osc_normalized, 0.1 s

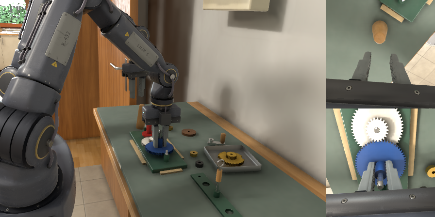R 442 -32 940, 0 0 -100, 100 -8 -1, 17. L 453 228 1027, 0 0 -100, -93 -37 0, 32. Base. Camera 106 -772 1330, 40 86 -32, 91 -40 5

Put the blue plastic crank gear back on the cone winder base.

[0.000, 0.000, 0.000, 0.000, 0.000, 0.000, 0.41, 0.000, 0.000, 0.000, 0.000, 0.000, 0.000, 0.41, 0.000, 0.000, 0.000]
